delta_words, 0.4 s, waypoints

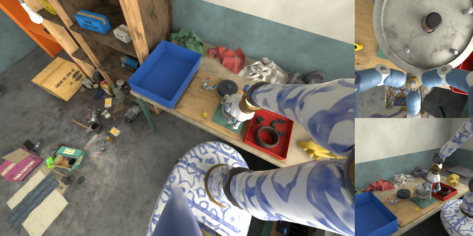R 265 575 262, 10 98 18, 72 5 -69, 23, tips 0 -19 132, 16 10 132, -17 9 132. Base. Camera 711, 0 91 40, 100 0 0

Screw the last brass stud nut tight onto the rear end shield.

R left 1 up 6 away 1 tipnear 5 ccw 49 tipright 9 open 1t500500500i500500500m500500500 B500500500
